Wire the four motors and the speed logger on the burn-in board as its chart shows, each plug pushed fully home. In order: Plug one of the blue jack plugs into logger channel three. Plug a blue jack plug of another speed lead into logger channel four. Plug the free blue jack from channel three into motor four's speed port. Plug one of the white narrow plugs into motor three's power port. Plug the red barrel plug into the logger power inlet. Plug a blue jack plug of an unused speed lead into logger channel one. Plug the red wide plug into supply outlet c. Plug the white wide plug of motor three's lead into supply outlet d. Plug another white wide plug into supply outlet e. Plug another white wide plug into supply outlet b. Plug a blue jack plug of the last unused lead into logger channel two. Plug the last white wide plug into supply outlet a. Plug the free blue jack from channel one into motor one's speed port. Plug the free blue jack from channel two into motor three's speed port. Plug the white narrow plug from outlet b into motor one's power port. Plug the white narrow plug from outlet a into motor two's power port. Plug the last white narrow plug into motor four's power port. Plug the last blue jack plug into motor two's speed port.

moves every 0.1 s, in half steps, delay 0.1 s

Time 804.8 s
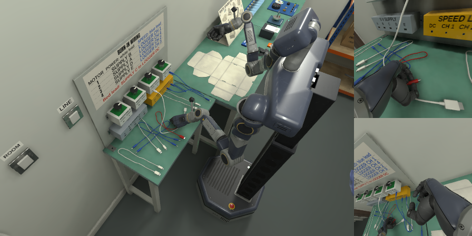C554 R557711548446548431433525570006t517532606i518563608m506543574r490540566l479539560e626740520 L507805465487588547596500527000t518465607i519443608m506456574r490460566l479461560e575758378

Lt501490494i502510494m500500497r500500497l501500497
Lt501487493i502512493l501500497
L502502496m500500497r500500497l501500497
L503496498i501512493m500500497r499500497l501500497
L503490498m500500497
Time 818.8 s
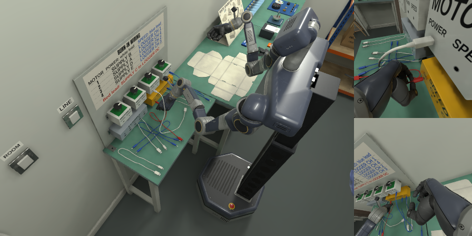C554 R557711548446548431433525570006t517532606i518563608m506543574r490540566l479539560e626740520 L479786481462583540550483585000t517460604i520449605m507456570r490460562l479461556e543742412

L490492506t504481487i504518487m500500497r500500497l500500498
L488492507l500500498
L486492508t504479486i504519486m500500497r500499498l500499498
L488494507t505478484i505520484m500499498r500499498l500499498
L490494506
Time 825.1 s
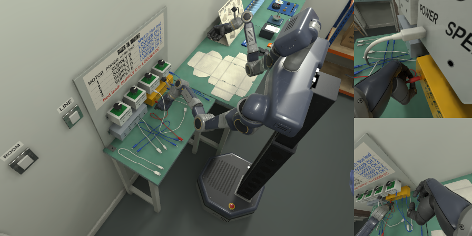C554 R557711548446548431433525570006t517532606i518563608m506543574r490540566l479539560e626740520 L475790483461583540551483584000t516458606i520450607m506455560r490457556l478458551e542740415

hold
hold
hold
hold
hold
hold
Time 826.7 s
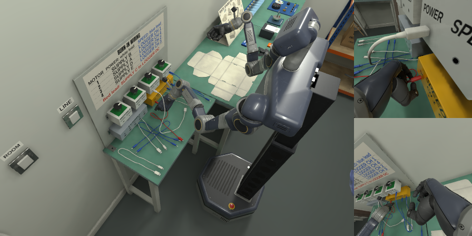C554 R557711548446548431433525570006t517532606i518563608m506543574r490540566l479539560e626740520 L477789483461583541551483584004t518467606i518439607m506457568r490460564l479460558e543741414

L500496496m500499509
L500494496m500499510
L500490496m500498509
L498486497m500498506
L498480497
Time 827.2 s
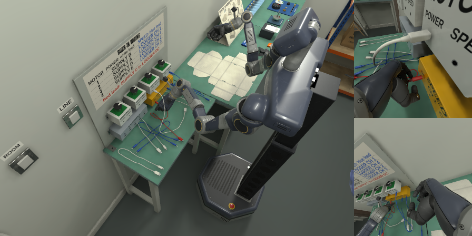C554 R557711548446548431433525570006t517532606i518563608m506543574r490540566l479539560e626740520 L478787482461583540551483584011t517471607i517435608m506456578r490460566l478461560e543741414

L497476495
hold
L497494499m500499500
Lm500500498
hold
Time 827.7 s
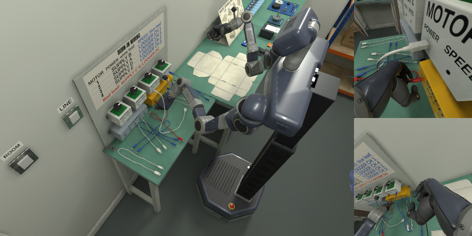C554 R556711548446548431433526570006t517532606i518563608m506543574r490540566l479539560e626740520 L477784482461583540551483584011t517471607i517435608m506455578r490460566l478461560e543741413

L501498497m499501498
Lm499500499
Lt500501500i500499500m500500498
Lm500501498
L502500496
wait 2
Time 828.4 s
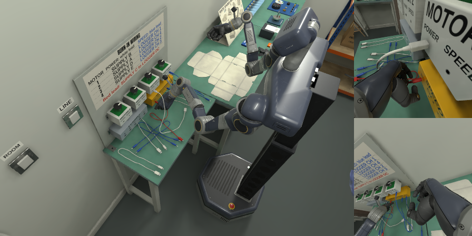C554 R557711548446548431433526570006t517532606i518563608m506543574r490540566l479539560e626740520 L477784482461583540551483584012t517472607i518434608m506457574r490460566l478461560e543741413

L502494496
L504486495
L509476492
L515468486
L526466480
L537468476
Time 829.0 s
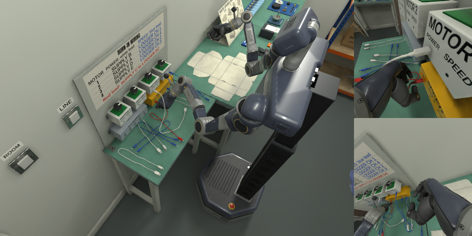C554 R557711548446548431433526570006t517532606i518563608m506543574r490540566l479539560e626740520 L479780481461583540551483584012t517472607i518434608m506457574r490460566l478461560e543743412

L552476481497502499500e510514482
L565484492496504498500
L586498512495506496500
L609512531491508493500
L618524531486510492500
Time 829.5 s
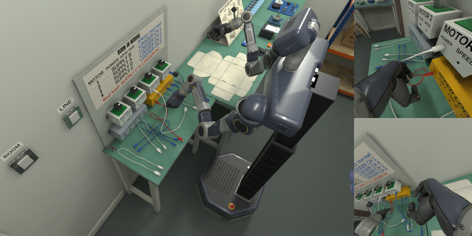C554 R556711548446548431433526570006t517532606i518563608m506543574r490540566l479539560e626740520 L499775480465585539554485583012t517472607i518434608m506457574r490460566l478461560e550747410

L620532518484512493500
L614540489483512494500
L604546455484510496500
L583546435487508498500
L560542428488506500500
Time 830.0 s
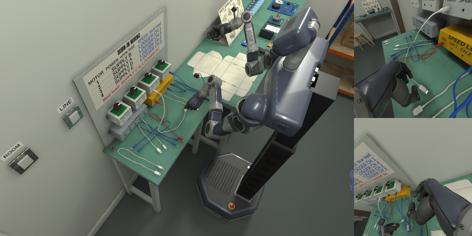C554 R557711548446548431433526570006t517532606i518563608m506543574r490540566l479539560e626740520 L530786477472592529562494578012t517472607i518434608m506457574r490460566l478461560e560752406

L540538435491504501500
L528534449494504501500
L518530467496502500500
L508524482
L502514492498500501500
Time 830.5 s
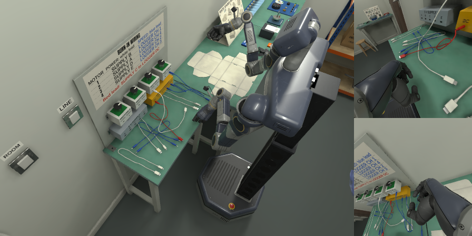C554 R557711548446548431433525570006t517532606i518563608m506543574r490540566l479539560e626740520 L539796463472593524564500577012t517472607i518434608m506457574r490460566l478461560e565756395

hold
L501500497
hold
hold
B500505500
B500517500
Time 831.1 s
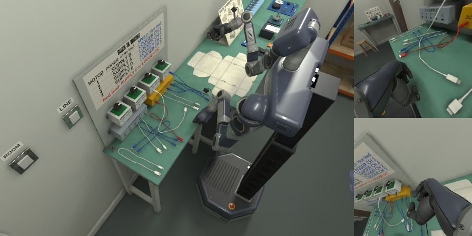C554 R557711548446548431433526570006t517532606i518563608m506543574r490540566l479539560e626740520 L539797462472593523564501576012t517472607i518434608m506457574r490460566l478461560e565756395

B500532500
B500545501
B500553501
R497496490502500499500 B500557501
B500556501
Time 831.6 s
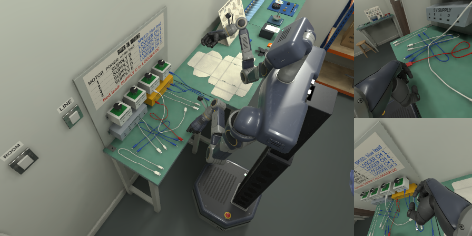C554 R544711528446548431433525570006t517532606i518563608m506543574r490540566l479539560e616740504 L527797443472593523564500577012t517472607i518434608m506457574r490460566l478461560e556756378

B500549500
B500539500
B500526500
B500511500
hold
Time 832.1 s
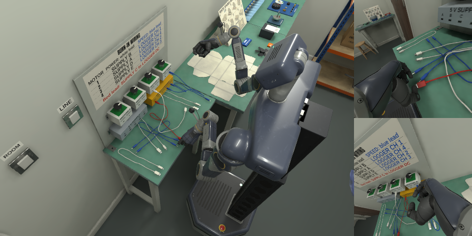C554 R533711508447549431433525570006t517532606i518563608m506543574r490540566l479539560e603740482 L516797423472593523564500577012t517472607i518434608m506457574r490460566l478461560e543756357

hold
L500508507500502500500 B500500500
L491518508500506500500
L488522507500506500500
L491522508500506500500
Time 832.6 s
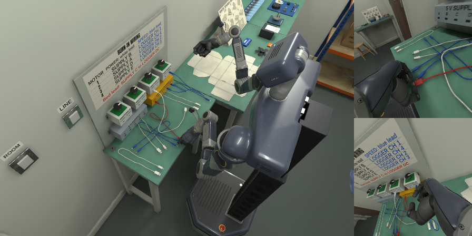C554 R534711510446548431433526570006t517532606i518563608m506543574r490540566l479539560e603739483 L515800426473593523566501575012t517472607i518434608m506457574r490460566l478461560e543755358

L497520506
L501518502
L502516499
L501512497
L500506496
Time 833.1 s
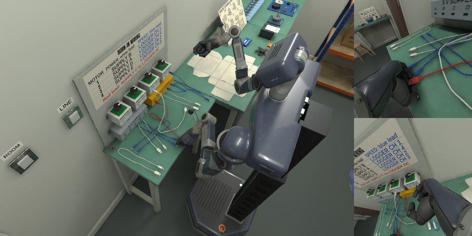C554 R534711510446548431433526570006t517532606i518563608m506543574r490540566l479539560e603740483 L515805428473593524568501573012t518472606i518434608m506457574r490460566l478461560e542755359

hold
hold
hold
Lt499495500i500505500
R500498496
Lt500495500i501505500
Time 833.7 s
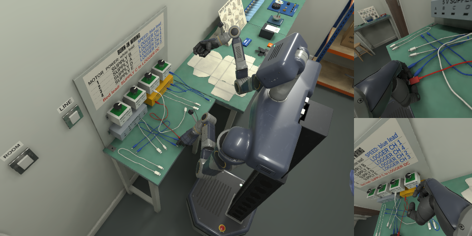C554 R534711510446548431433526570006t517532606i518563608m506543574r490540566l479539560e603740483 L515805428473593524568501573011t518472606i518435608m506457574r490460566l478461560e542755359

Li501505500
Lt500499499i501503498
Lt500492496i501509495m500500497r500500498l501499498
Lt501485492i502515491r500500497
Lt501484492i503515491m501500497r500500497l501500497
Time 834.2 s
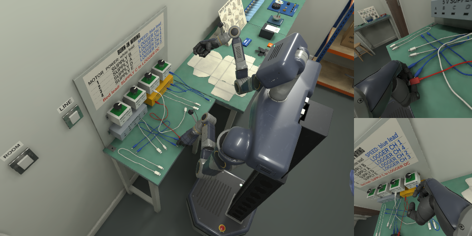C554 R534711510446548431433526570006t517532606i518563608m506543574r490540566l479539560e603740483 L514805428473593524568501573005t518468605i518439607m506457572r490460565l479460558e542755359

L502500499t502484493i504516491m501500497r500500497l500500498
L506494503i503516492m500500497r500500497l500500498
L507488508m500500497r500500497l500500498
L505484509501496502500t501489496i503514493m500500497r500500497l501499498
L508484514501490502500t500494498i501510494m500500497l500499498
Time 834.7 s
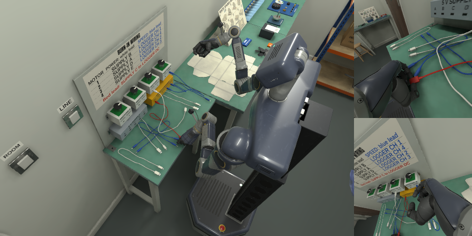C554 R534711510446548431433526570006t517532606i518563608m506543574r490540566l479539560e603740483 L515804429473593523568501574003t519466604i520439608m506457568r490460560l479460555e542755361

L511486523500484500500t499495499i499509495m500500497r500499497l500499498
L517490537500476500500t500495499m500500497l500500498
L521496548500468500500m500499498l500499498
L524502549500468500500t501494497i502510494r500499499
L521508541502474499500t501492496i503511493m500498499
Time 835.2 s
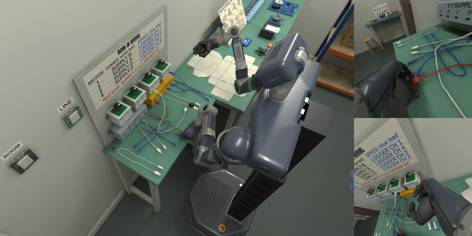C554 R534711510446548431433526570006t517532606i518563608m506543574r490540566l479539560e603740483 L519802439467593517550502587004t518467606i518439608m507456563r490459557l478459551e542747381

L515512526502484499500t501490495i503513492r499498499
L509512511499490498500t501488495i503515491
L504510502t500490496i501514491
L500504500502498499500t500494498i501509494m500500499r500499499l500500499
Lt500495499i502508495
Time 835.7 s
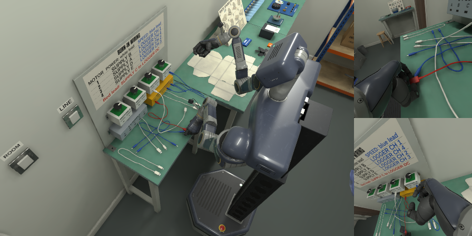C554 R534711510446548431433526570006t517532606i518563608m506543574r490540566l479539560e603740482 L522805444466593513539502592004t518466605i518440608m507455562r490457556l478458551e545741389

hold
Li502509495m500500501
hold
hold
hold
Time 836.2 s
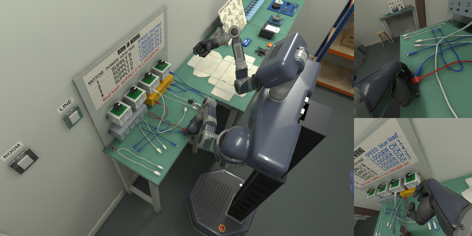C554 R534711510446548431433526570006t517532606i518563608m506543574r490540566l479539560e603740482 L522805444466593513538501592005t518467606i518439608m507455563r490456555l478458550e545741389

L500498496
hold
hold
hold
hold
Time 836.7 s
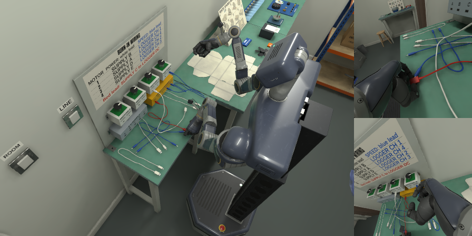C554 R534711510446548431433526570006t517532606i518563608m506543574r490540566l479539560e603740483 L522805444466593513538501592005t518467606i518439608m507455563r490456555l478458550e545742389

hold
hold
L503500501t500496499i501507496
L504500502t500499500i500502499
L503498501t500501500i500499500
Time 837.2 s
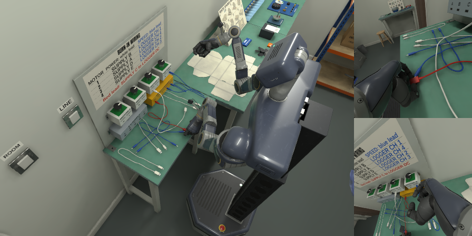C554 R534711510446548431433526570006t517532606i518563608m506543574r490540566l479539560e603740483 L522805444466593513538501592005t518467606i518439608m507455563r490456555l478458550e545741389

Lt500502500i500498500
Lt500504500i500497500
L501496497t500505501i500495499
L501490497t499506500i499493499m500501505r500501502l500501503
L502484496t499503500i499496500m500501506r500501505
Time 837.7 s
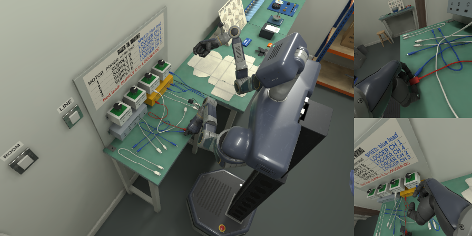C554 R534711510446548431433526570006t517532606i518563608m506543574r490540566l479539560e603740483 L522804445466593513538501592013t518472606i518434608m507455563r490457555l478458550e545741389

L504478495m500500506r500502508l501502506
L506470494498500501500i500501500m500500506r500502506l501501503
L506464494m500501505r500500503l501502503
L506462494r500500502l501501503
L506476494r500500502
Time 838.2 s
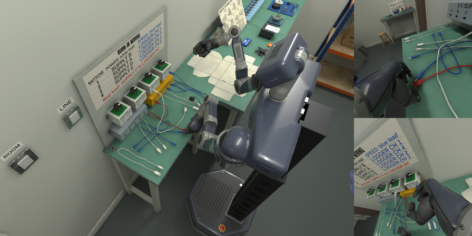C554 R534711510446548431433526570006t517532606i518563608m506543574r490540566l479539560e603740483 L524798444466593512539502592016t517474606i517431608m507456572r490459563l478461556e545742388

Lm500500501
Lr500501501l500500501
Lr500501501
hold
hold
L512494500503510501500t500495500i500505500
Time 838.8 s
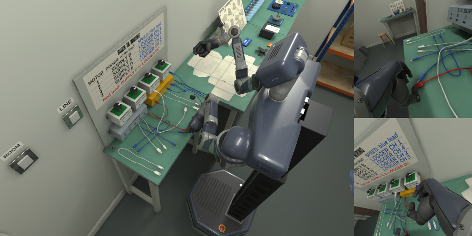C554 R534711510446548431433526570006t517532606i518563608m506543574r490540566l479539560e603740483 L524795444466593512538502592015t517474606i517432608m507456574r490460566l479461559e544742388

L522490506503522501500
L523488516504532500500i500505500
L518488531511542498500i500502500
L513490546517554497500t500499500
L506492554518562494500t500499499i501505498m500500499r500500499l500499500e475514468
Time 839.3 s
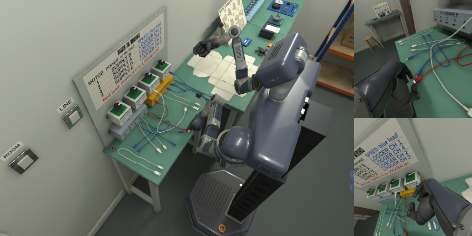C554 R534711510446548431433526570006t517532606i518563608m506543574r490540566l479539560e603740483 L529792450472592527564496577008t517469606i518437608m507456574r490460566l479461559e544746382

L501494553515566494500t500499500i500501500m499500500r500500501
L497496546512568493500r500500501
L494498538510568494500t500500501m500500501
L491498533510568494500i500499500
L489498525509570495500
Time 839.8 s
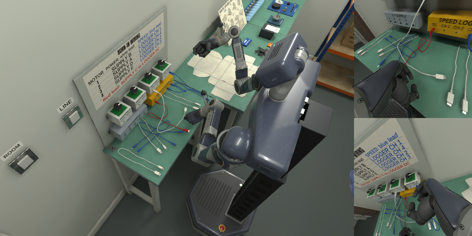C554 R534711510446548431433526570006t517532606i518563608m506543574r490540566l479539560e603740482 L530791464500589546594485529006t517468606i518438608m506457574r490460567l478461559e538750373

L486500515505570497500
L483502507503570498500
L481502499503570498500
L480502489504568500500e480504461
L476502479505568501500
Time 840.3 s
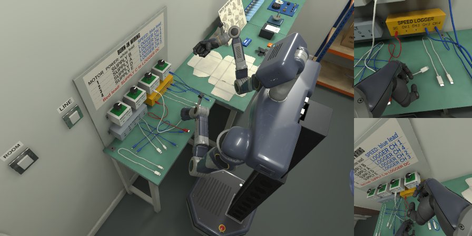C554 R534711510446548431433526570006t517532606i518563608m506543574r490540566l479539560e603740482 L527792468532587538591482464006t517468607i518438608m506457575r490460567l478461559e534753360

L475504468507570505500
L473506458509568508500
L470508444512566509500
L469510435514566508500
L471514434514558508500
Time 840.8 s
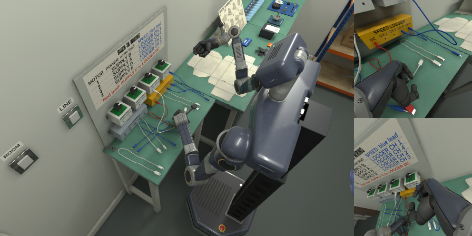C554 R534711510446548431433526570006t517532606i518563608m506543574r490540566l479539560e603740483 L521793458546587518552491415006t517468607i518438608m506457575r490460567l478461559e530753350

L474516436514548508500
L480518447512538505500
L487518461510530501500
L491516477505522501500
L494512490503516501500
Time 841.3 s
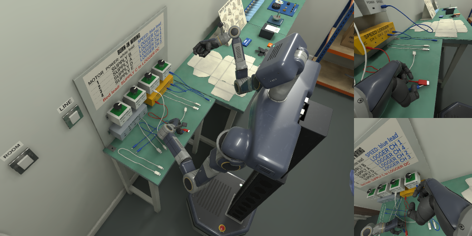C554 R534711510446548431433526570006t517532606i518563608m506543574r490540566l479539560e603740483 L514799442547588509510505401006t517468607i518438608m506457575r490460567l478461559e528753344

L500506496
hold
hold
hold
L500504500
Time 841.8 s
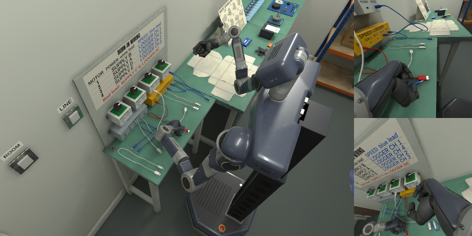C554 R534711510446548431433526570006t517532606i518563608m506543574r490540566l479539560e603740483 L514800441547588507505505400006t517468607i518438608m506457575r490460567l478461559e527752345

L500508500
L500508500500498500500
L500506500
L502510499
L501516497
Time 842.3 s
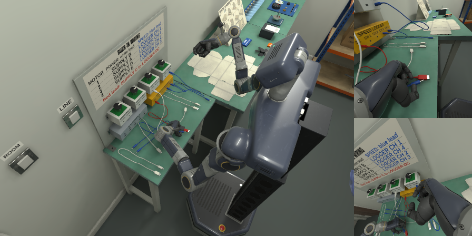C554 R534711510446548431433526570006t517532606i518563608m506543574r490540566l479539560e603740483 L513803442547588507506505400006t517468607i518438608m506457575r490460567l478461559e526752345

L501516497
L501512497
L501506497
hold
hold
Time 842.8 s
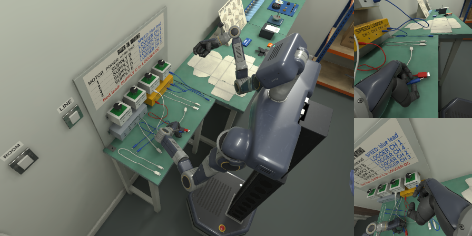C554 R534711510446548431433525570006t517532606i518563608m506543574r490540566l479539560e603740483 L513805442547588507506505400006t518468606i518438608m506457575r490460567l478461559e526752346

Lt499501501
hold
Lt499496500i500505500
hold
Li501505500
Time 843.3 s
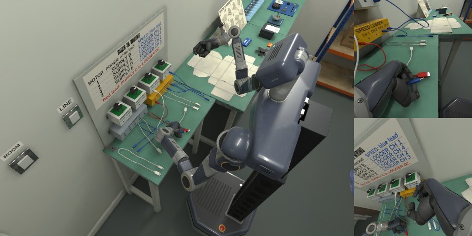C554 R534711510446548431433526570006t517532606i518563608m506543574r490540566l479539560e603740483 L513805442547588507506505400004t519467606i518440608m506457574r490460567l478461559e526752346

L502504499i501505500
Lt499497501i500501500
Lt499500500i500502499r500500499
Lt499494497i501507496m500500498r500500498l501500499
Lt500490494i502512493m500500497r500500497l501500497
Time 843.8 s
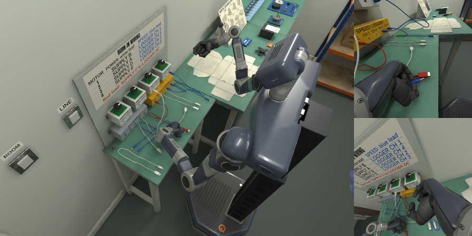C554 R534711510446548431433525570006t517532606i518563608m506543574r490540566l479539560e603740483 L513805442547588507506505400001t519465606i519443608m506457574r490460566l478461559e526752346

L503502498t500487494i502513493m500500497r500500497
L502496496m500500497r500500497l500500497
L501490495m500500497r500500497
L502484496t501488494m500500497r500500497l500499498
L501480497t501492496i498508495m500500497r500500497l501499498
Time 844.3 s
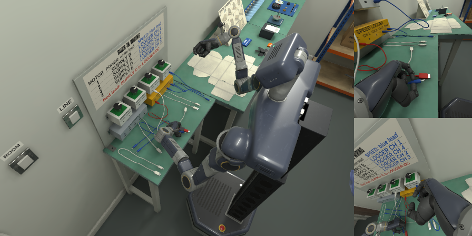C554 R534711510446548431433526570006t517532606i518563608m506543574r490540566l479539560e603740483 L513804442547588507506505400000t517465606i522445608m506456569r490460561l479460555e527752346

L501476497t501494497i498506497m500500497r500499497l500499498e493496495
L506468494m500500497r500499497l500499498e497498490
L516456488m500500497l500499498
L526452485500500500500r500499498
L525460483t500493497i500507496m500499498
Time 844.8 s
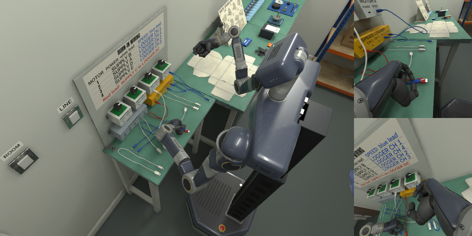C554 R534711510446548431433526570006t517532606i518563608m506543574r490540566l479539560e603740483 L516794440547588507506505400000t518465606i520445608m506456564r490459557l479458551e529753342

L518474487t501492496i501508495r499499499
Lt501490495i501510494m500499499r499498499
L503498498t501494497i501507496
hold
hold
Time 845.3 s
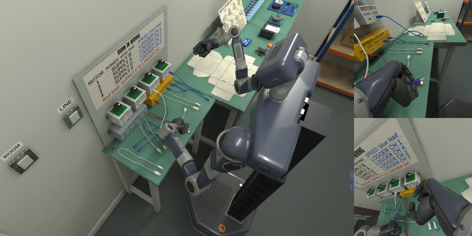C554 R534711510446548431433526570006t517532606i518563608m506543574r490540566l479539560e603740483 L519790439547588507506505400000t517465606i519445608m506455563r490457556l478458551e531754342

Lt500494497
hold
B502493500
B506480500
B510466501
